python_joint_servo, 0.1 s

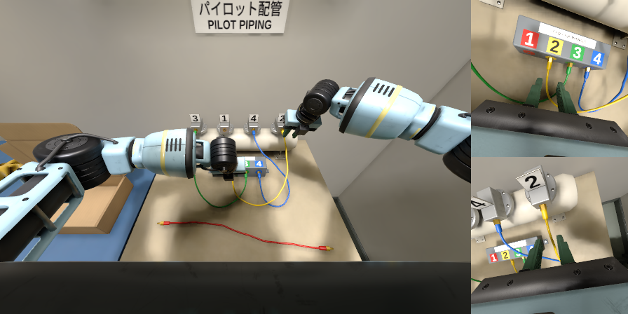R joints 105 38 -94 86 76 -68 -127, 619 -215 219, 39 8 -92, -3 -100 -9, 29. L joints 94 18 -97 98 -125 75 88, 499 16 121, 39 -7 -92, 0 -100 8, 29. Torso joints 488. Base. Head 0 47. Camera 131 0 611, 68 0 -73, 0 -100 0
right.servo_j([1.829, 0.671, -1.638, 1.496, 1.325, -1.184, -2.213])
right.gripper.move(0.029)
left.servo_j([1.637, 0.316, -1.695, 1.719, -2.173, 1.303, 1.534])
left.gripper.move(0.029)
torso.move(0.488)
base.move(0.000, 0.000, 0.000)
head.move(0.000, 0.821)

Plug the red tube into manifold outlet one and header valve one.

right.servo_j([1.825, 0.735, -1.652, 1.670, 1.250, -1.243, -1.967])
left.servo_j([1.682, 0.341, -1.656, 1.857, -2.138, 1.435, 1.663])
